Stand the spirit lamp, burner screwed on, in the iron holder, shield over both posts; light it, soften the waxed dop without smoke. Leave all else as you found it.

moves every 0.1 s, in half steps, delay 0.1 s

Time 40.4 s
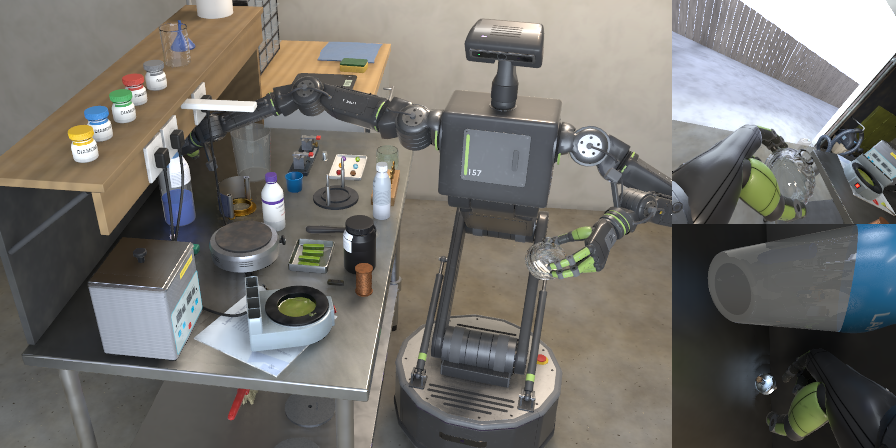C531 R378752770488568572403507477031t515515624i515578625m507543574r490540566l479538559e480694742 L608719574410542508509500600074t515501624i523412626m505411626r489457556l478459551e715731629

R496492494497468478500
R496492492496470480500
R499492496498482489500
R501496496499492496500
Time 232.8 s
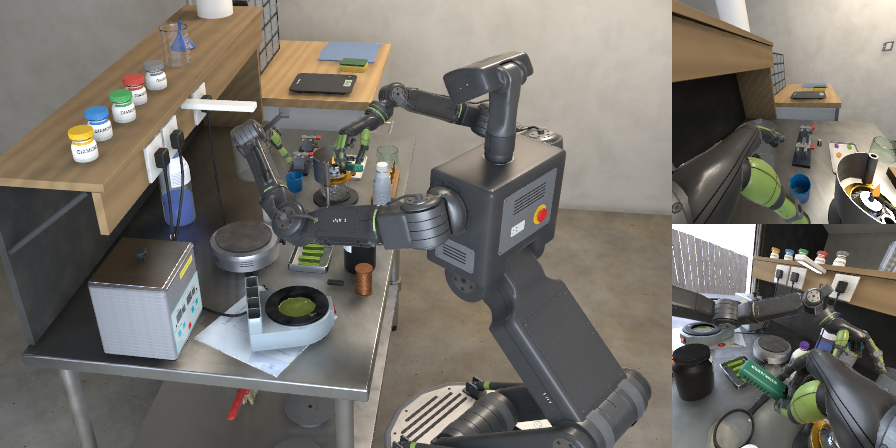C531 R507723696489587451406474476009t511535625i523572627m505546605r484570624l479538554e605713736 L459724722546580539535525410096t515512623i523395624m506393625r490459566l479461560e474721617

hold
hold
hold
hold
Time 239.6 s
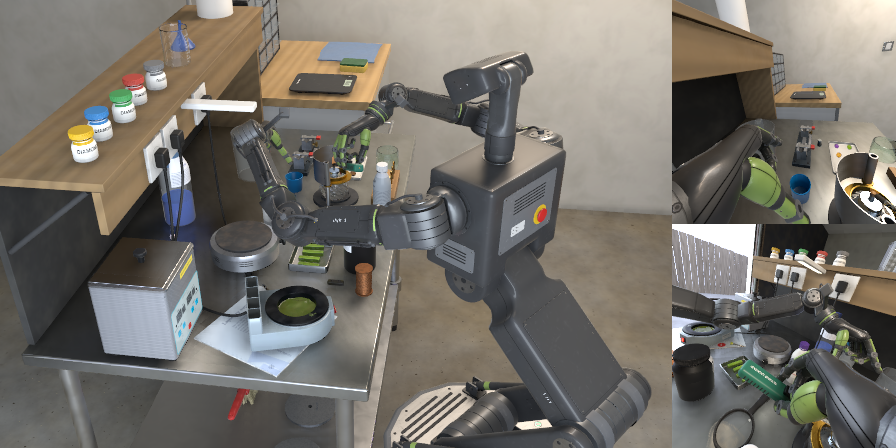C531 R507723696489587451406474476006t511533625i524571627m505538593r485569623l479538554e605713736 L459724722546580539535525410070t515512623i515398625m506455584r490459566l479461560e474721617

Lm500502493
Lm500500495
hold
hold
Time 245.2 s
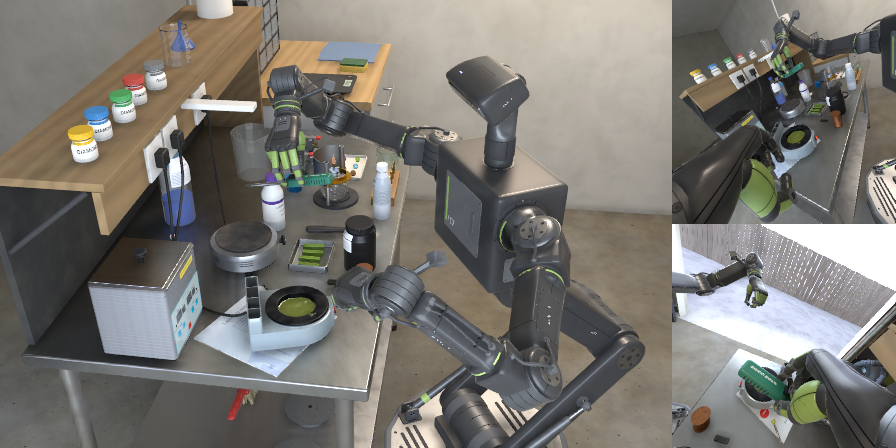C531 R476691611523595481478486404006t511534625i524571627m505538593r485569623l479538554e490694700 L515709516502594534565525429008t518469606i518437608m506457574r490460566l478461559e585718484

B500500582
B500500581
B500500578
B500500576
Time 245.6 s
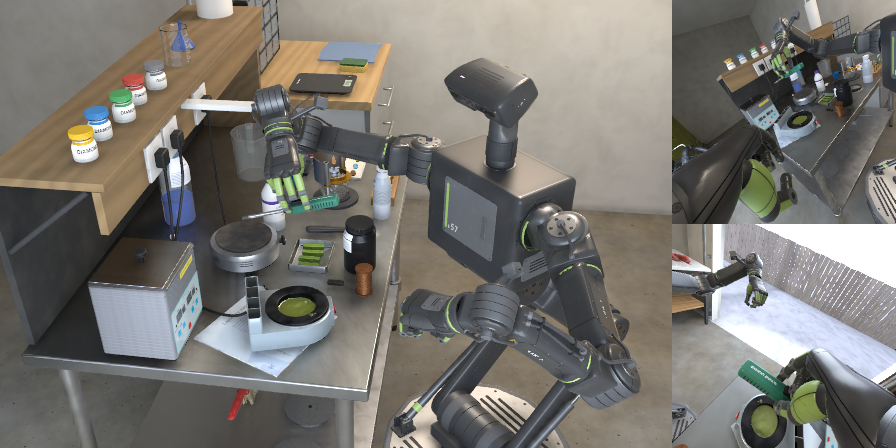C531 R480691588527595486498486401006t511534625i524571627m505538593r485569623l479538554e476694680 L538709503494594534579525444008t518469606i518437608m506457574r490460566l478461559e609718485

B500500571
B500500568
B500500564
B500500561
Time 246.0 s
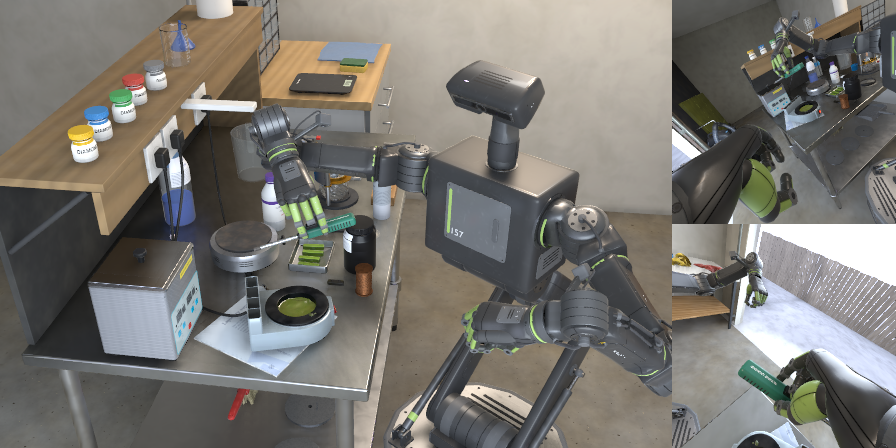C531 R488691565529595492519486403006t511534625i524571627m505538593r485569623l479538554e465694654 L562709494487594532589525462008t518469606i518437608m506457574r490460566l478461559e636718492

B500500556
B500500551
B500500546
B500500542
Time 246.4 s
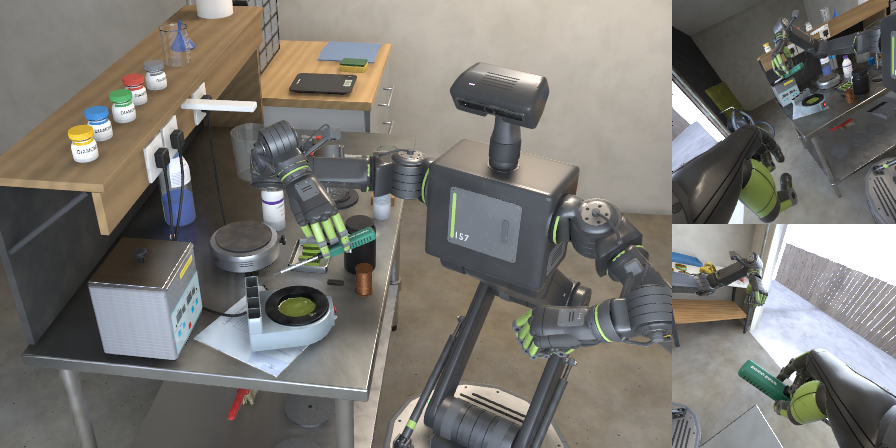C531 R498691548530595497536486408006t511534625i524571627m505538593r485569623l479538554e459694628 L584709491482594529594525478008t518469606i518437608m506457574r490460566l478461559e660718504

B500500536
B500500531
B500500525
B500500519
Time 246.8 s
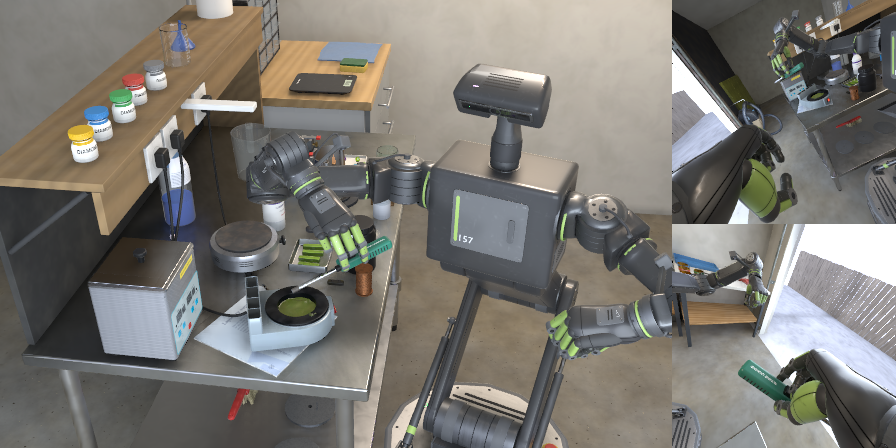C531 R504691540530595500544486411006t511534625i524571627m505538593r485569623l479538554e459694618 L595709492479594527596525487008t518469606i518437608m506457574r490460566l478461559e668718510

B500500513
B500500507
hold
hold
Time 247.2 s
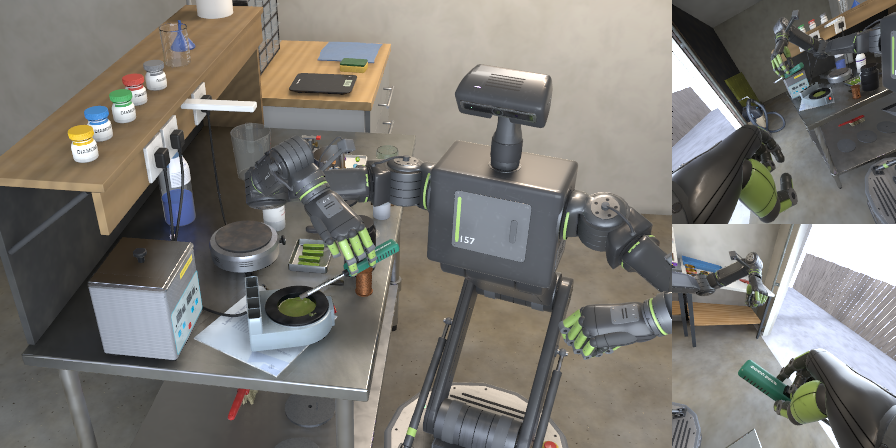C531 R507691537530595501547486413006t511534625i524571627m505538593r485569623l479538554e459694613 L599709492478594527596525490008t518469606i518437608m506457574r490460566l478461559e673718514

R475508536501510509500
R450518567504520518500
R438520585505526523500
R438522583505526523500
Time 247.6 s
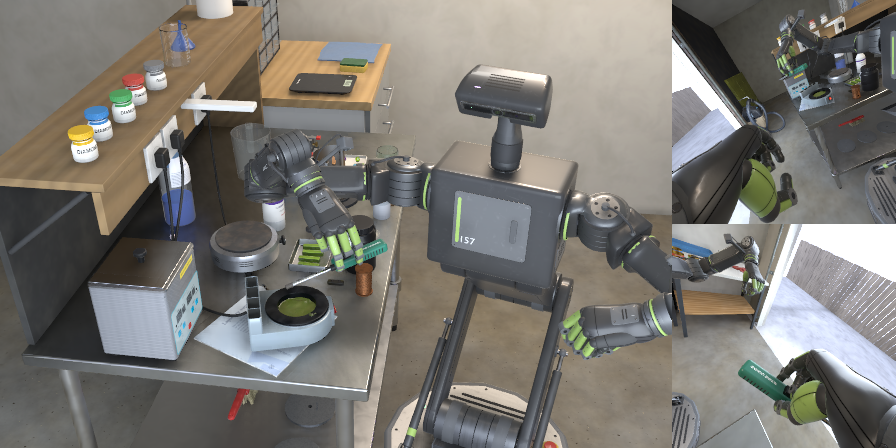C531 R500694546522598500540492409006t511534625i524571627m505538593r485569623l479538554e457695621 L599709492479594527596525490008t518469606i518437608m506457574r490460566l478461559e673718513

R437522580505524523500
R438522578505524523500
R440524579505524523500
R442524579505524523500
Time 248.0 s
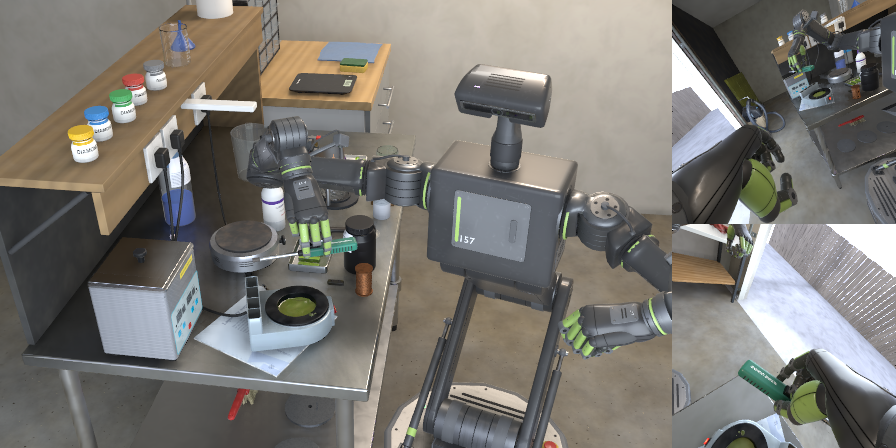C531 R486699563505600501522500403006t511534625i524571627m505538593r485569623l479538554e457696640 L599709492479594527596525490008t518469606i518437608m506457574r490460566l478461559e672718513

R440522579505526523500
R440522579507526523500
R440522579507524523500
R442524579506524521500
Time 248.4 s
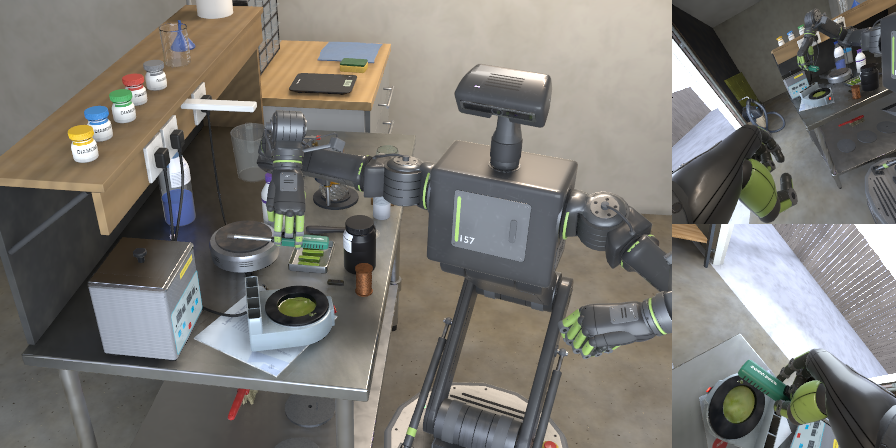C531 R470705583487599506501506400006t511534625i524571627m505538593r485569623l479538554e464698664 L599709492479594527596525490008t518469606i518437608m506457574r490460566l478461559e672718513

R444526578503524522500e545512585
R444528578501524523500e556516584
R444530578501522523500e561514582
R446532579501522522500e571512579
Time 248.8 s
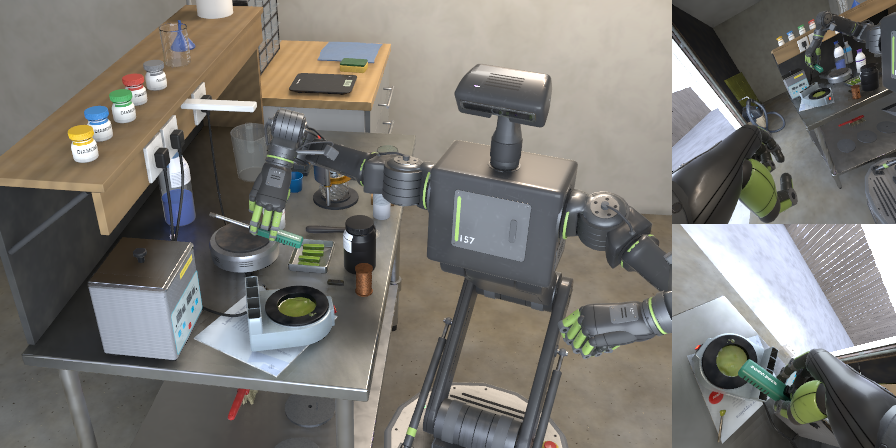C531 R459711598474596511484507402006t511534625i524571627m505538593r485569623l479538554e473700678 L599709492479594527596525490008t518469606i518437608m506457574r490460566l478461559e672718513

R447532577501522523500e571516570 Le496502499
R445532576501524523500e573520560
R445530576501524523500e574518555
R445532576501522523500e573518546
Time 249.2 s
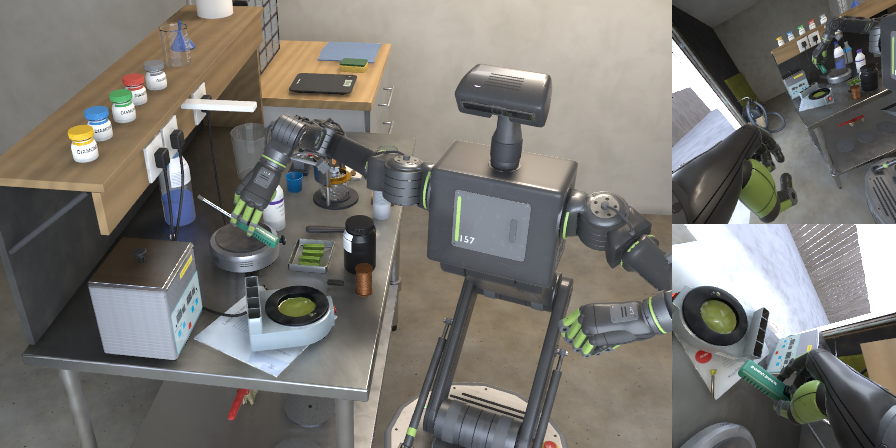C531 R446718615461591517466503406006t511534625i524571627m505538593r485569623l479538554e488704693 L599709492479594527596525490008t518469606i518437608m506457574r490460566l478461559e672718513

R443530574501522523500e566524537
R440528573499522521500
R433522566497516516500
R427516560495508509500
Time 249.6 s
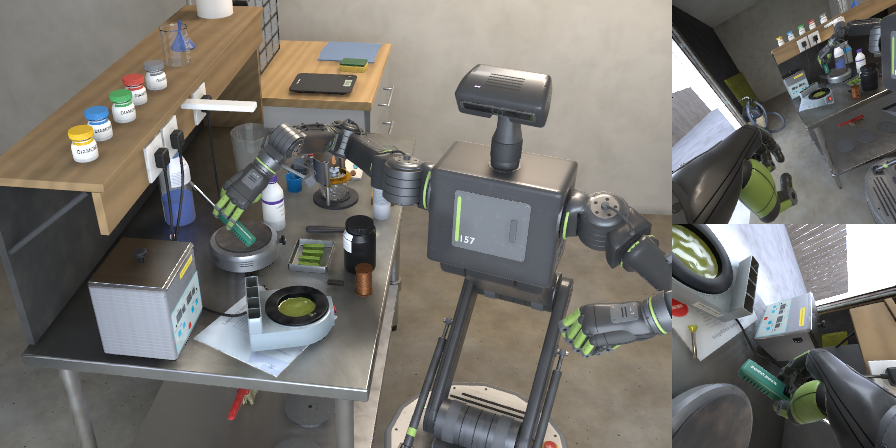C531 R431725634450583524451496413006t511534625i524571627m505538593r485569623l479538554e504709702 L599709492479594527596525490008t518469606i518437608m506457574r490460566l478461559e672718513

R423514554496504507500e511518504
R421514553496504507500e501522498
R421514552493506508500
R423516546494506506500
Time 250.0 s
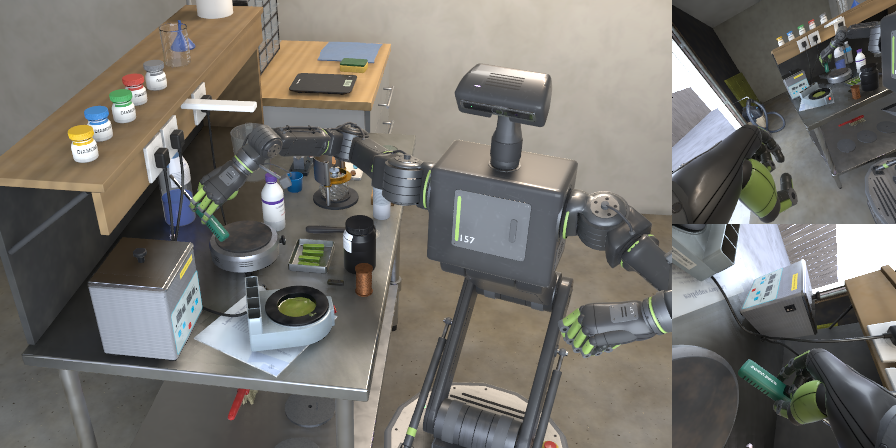C531 R415728646447582523448490415006t511534625i524571627m505538593r485569623l479538554e505713702 L599708492479594526596525490008t518469606i518437608m506457574r490460566l478461559e672718513

R427524535494500498500
R434534522494496487500e458502480
R437544511494494481500e446502471
R442550504495492477500
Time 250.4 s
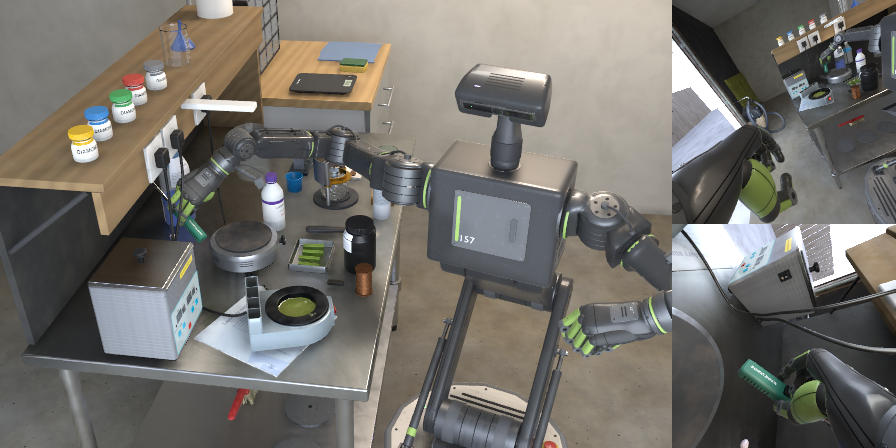C531 R400736652453587518449490415006t511534625i524571627m505538593r485569623l479538554e497713698 L599708492479594526596525490008t518469606i518437608m506457574r490460566l478461559e672718513

R452552499496490475500
R463552496496490473500
R475548494498490474500
R482544496499490472500
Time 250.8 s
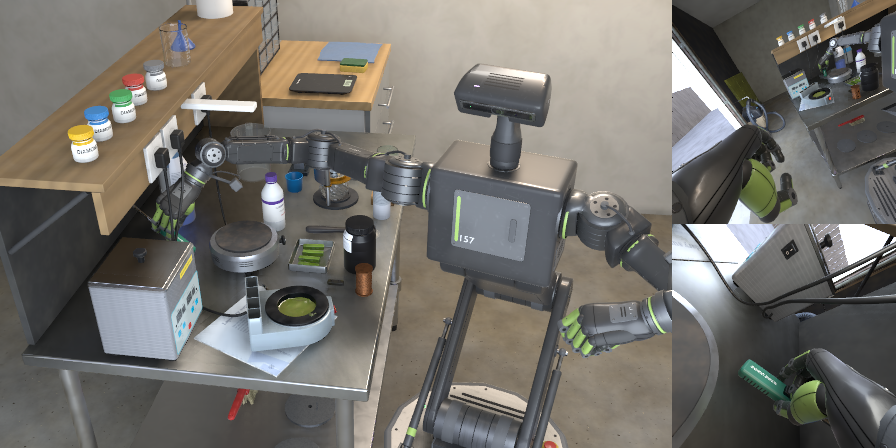C531 R393747652468594513453496412006t511534625i524571627m505538593r485569623l479538554e488712692 L599708492479594526596525490008t518469606i518437608m506457574r490460566l478461559e672718513

R485534506497490472500
R484524516493490472500
R484518522492490474500
R486512523493492477500
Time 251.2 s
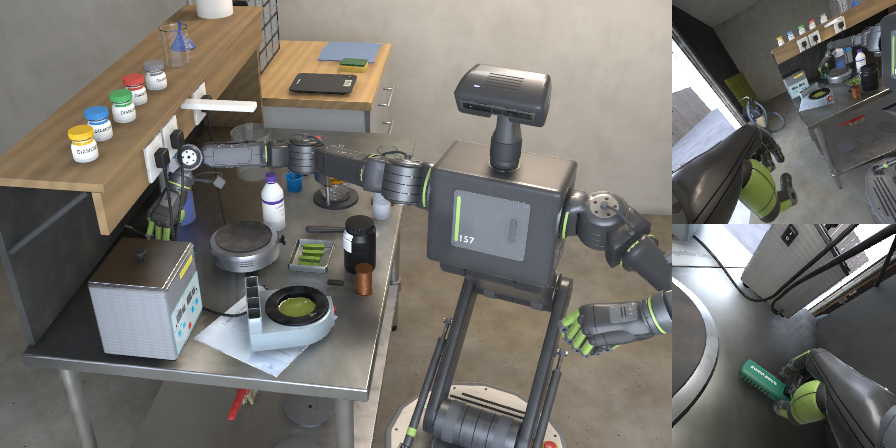C531 R389756654490599506461502408006t511534625i524571627m505538593r485569623l479538554e474709679 L599708492479594526596525490008t518469606i518437608m506457574r490460566l478461559e672718513

R490504518496496486500
R496498507499498496500
hold
hold
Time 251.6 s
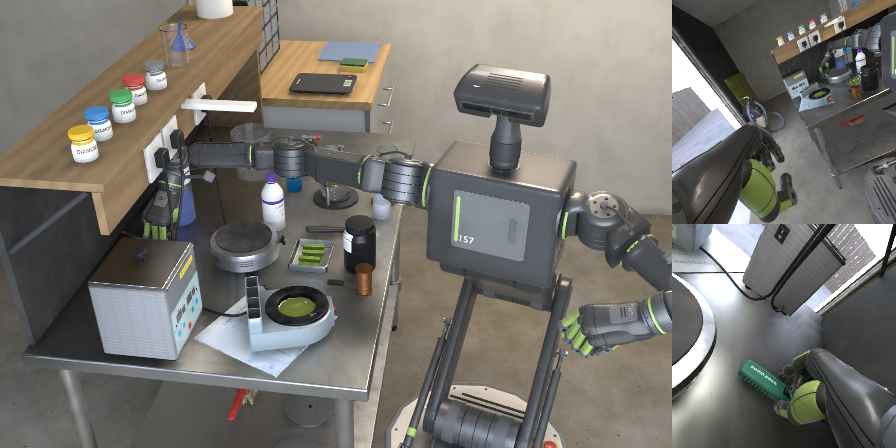C531 R388757656496600504464503407006t511534625i524571627m505538593r485569623l479538554e469707673 L599709492479594527596525490008t518469606i518437608m506457574r490460566l478461559e672718513

hold
hold
R503498499
R503498497
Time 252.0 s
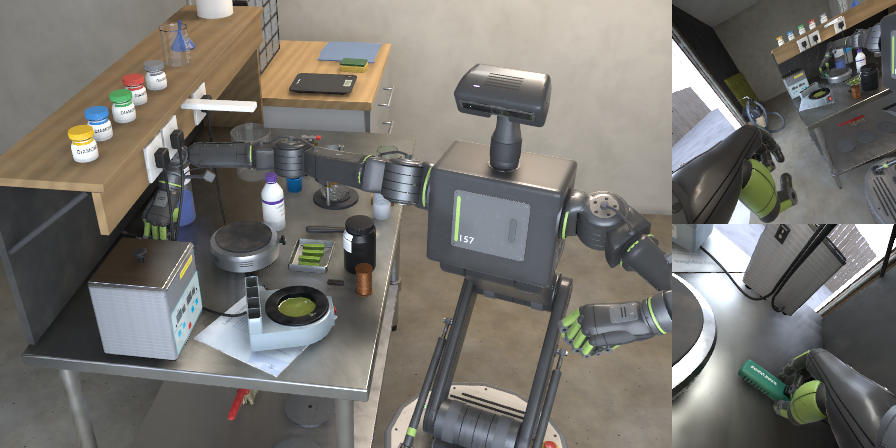C531 R388757656496600504463503407006t511534625i524571627m505538593r485569623l479538554e469707673 L599709492479594527596525490008t518469606i518437608m506457574r490460566l478461559e672718513

R503498497
hold
hold
R503500499
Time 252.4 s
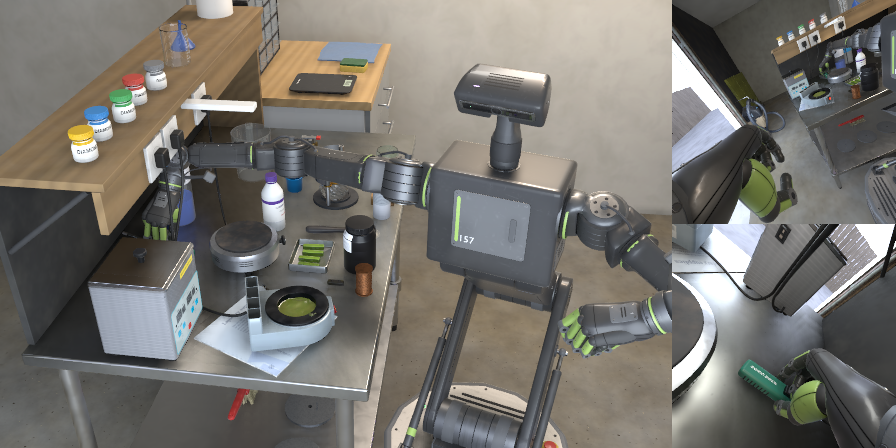C531 R388757656496600504463503407006t511534625i524571627m505538593r485569623l479538554e470707673 L599709492479594527596525490008t518469606i518437608m506457574r490460566l478461559e672718513

R503502499
R503506499
R503506499
R502508501
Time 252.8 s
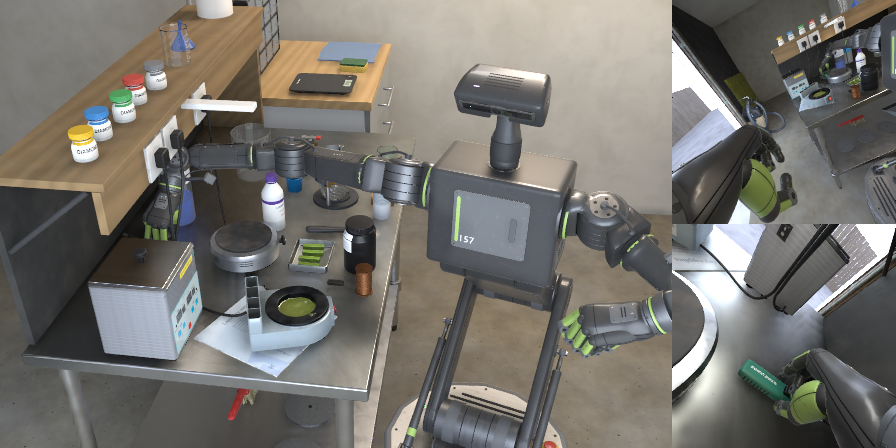C531 R388758656496600504463503407006t511534625i524571627m505538593r485569623l479538554e470707673 L599709492479594527596525490008t518469606i518437608m506457574r490460566l478461559e672718513

R500508500
R501506498
R503506499500500500500
R503506499
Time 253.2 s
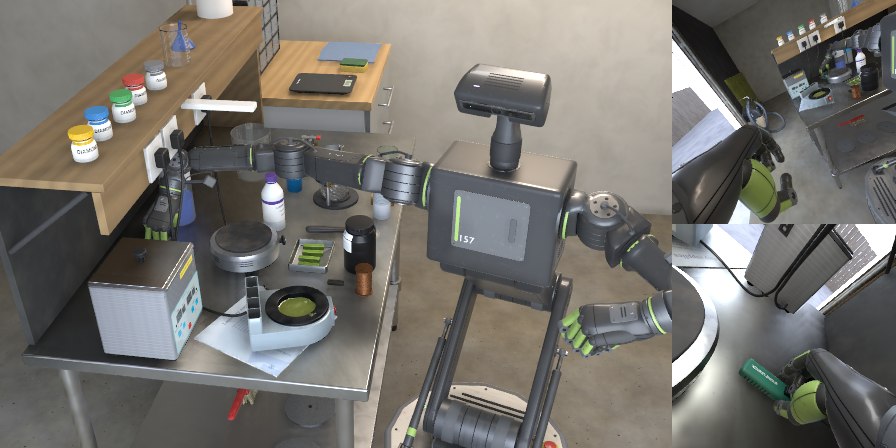C531 R388760656496600504463503407006t511534625i524571627m505538593r485569623l479538554e469707673 L599709492479594527596525490008t518469606i518437608m506457574r490460566l478461559e672718513

hold
hold
hold
Rt494488499i501509500m500496492r499509500
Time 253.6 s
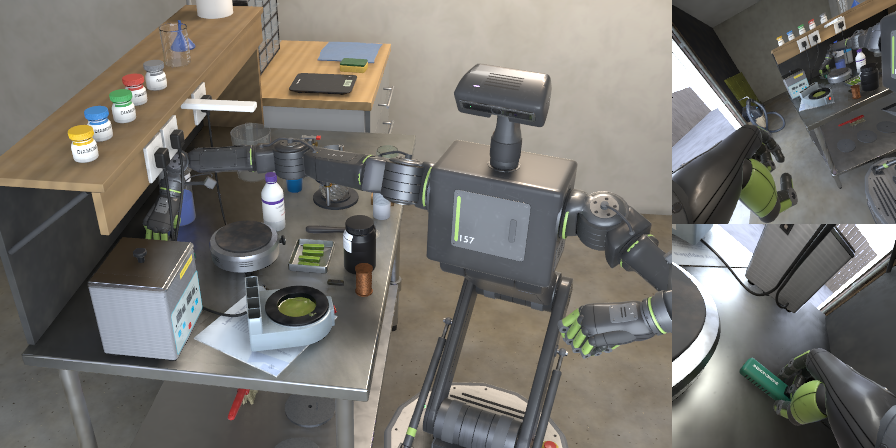C531 R388761656496600504463503407006t511534625i524571627m505538593r485569623l479538554e469708673 L599709492479594527596525490008t518469606i518437608m506457574r490460566l478461559e672718513

Rt494487499i500509500r500509500
Rt496486499i500510500m500496492r501510500
Rt497486498i499504499r501507499
Rt498494499i498501499r502503499
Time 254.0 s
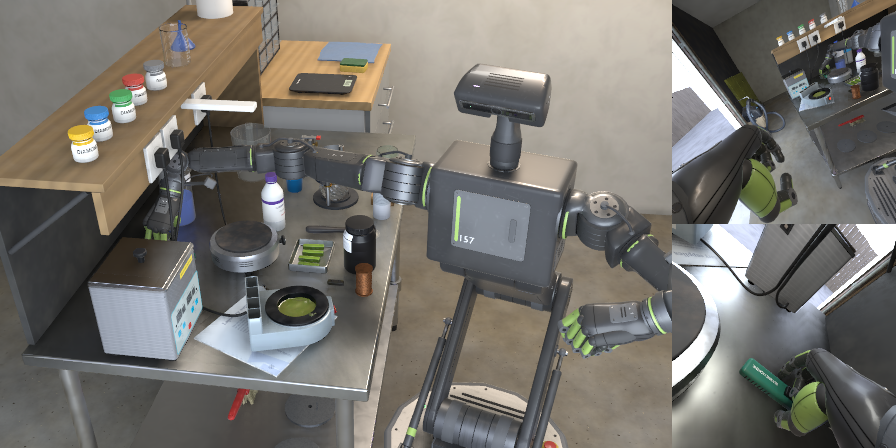C531 R388761656496600504463503407022t505520624i524581627m505534584r485579623l479538554e469708673 L599709492479594527596525490008t518469606i518437608m506457574r490460566l478461559e672718513

Rt499500499i498500499
Ri498499499r502500499
Rr501500499
Rt500502500
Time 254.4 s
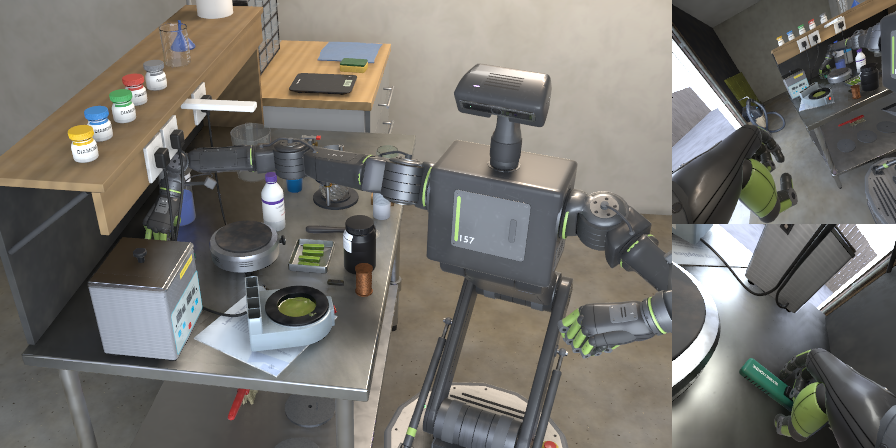C531 R388761656496600504463503407024t504518623i521580626m505533583r487581622l479538554e469708673 L599709492479594527596525490008t518469606i518437608m506457574r490460566l478461559e672718513

hold
hold
R515494486503502503500
R530486474508504509500
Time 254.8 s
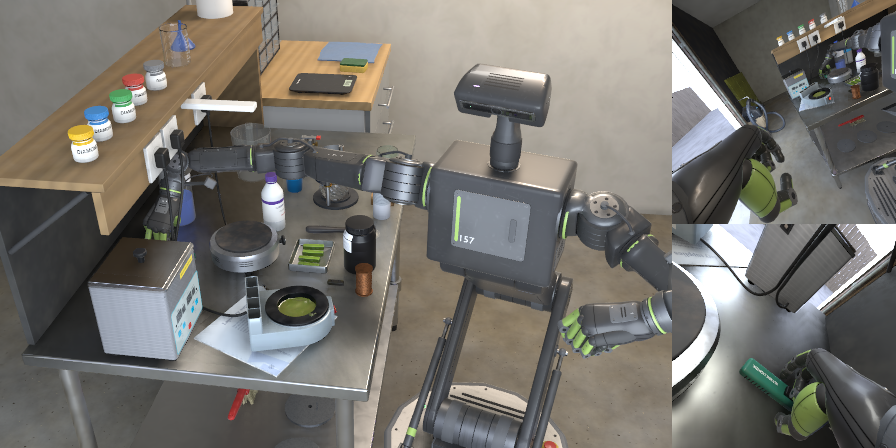C531 R389761655496600505463503407023t504519623i521580626m505533583r487581622l479538554e469708673 L599709492479594527596525490008t518469606i518437608m506457574r490460566l478461559e672718513

R537476470510504514500
R539472471509504516500
R542464474504504520500e552512551
R549454479499500523500e561516552
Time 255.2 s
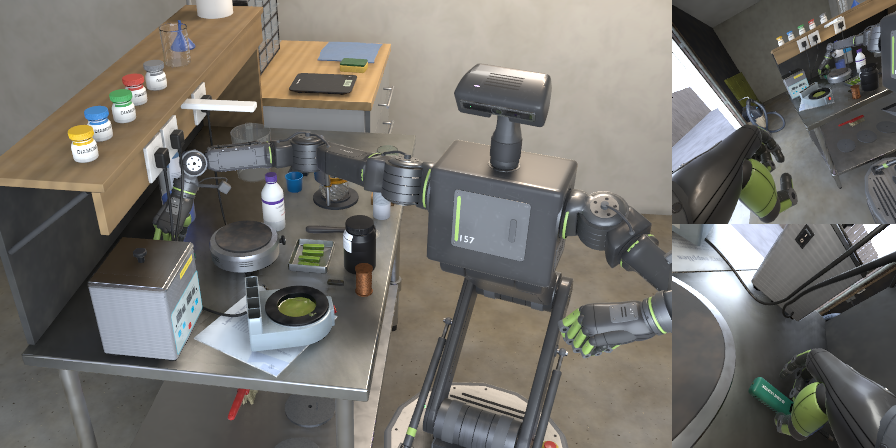C531 R397755649484598512459504409023t504519623i521580626m505533583r487581622l479538554e482710688 L599709492479594527596525490008t518469606i518437608m506457574r490460566l478461559e672718513

R556444483496498524500
R563440481494498523500
R568442468493498515500
R571450452494498506500
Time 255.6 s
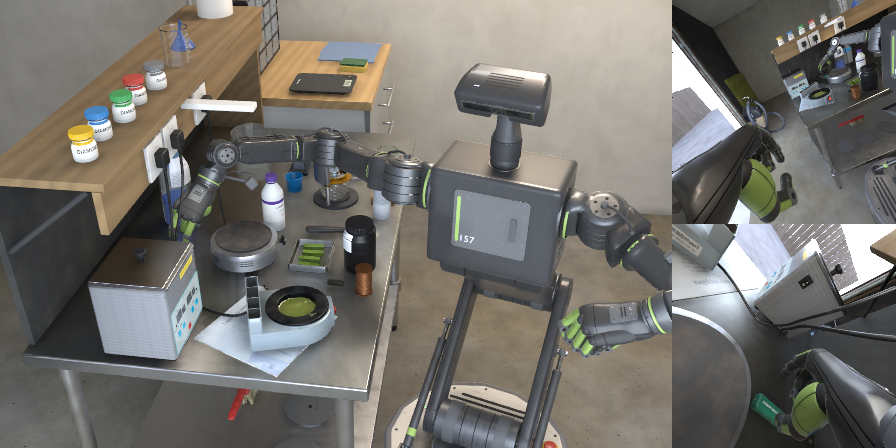C531 R407745646469595509460495409023t504519623i521580626m505533583r487581622l479538554e493712696 L599708492479594526596525490008t518469606i518437608m506457574r490460566l478461559e672718513

R572462438e523496514
R573470428497498497500e509498505
R570472422
R569470420497498497500
